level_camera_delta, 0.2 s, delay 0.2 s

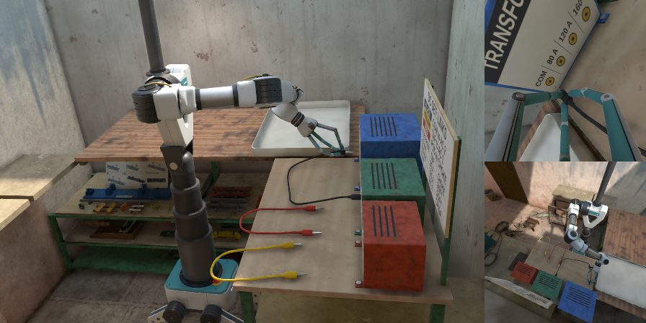R 313 811 1692, 74 65 -18, -64 76 15, 15, tips 0 -13 197, 12 6 198, -14 7 198. Base. Camera 867, -5 43 90, 99 11 0

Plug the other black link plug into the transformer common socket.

R508500500501498499485t500513496i474491489m526489489 B500500500
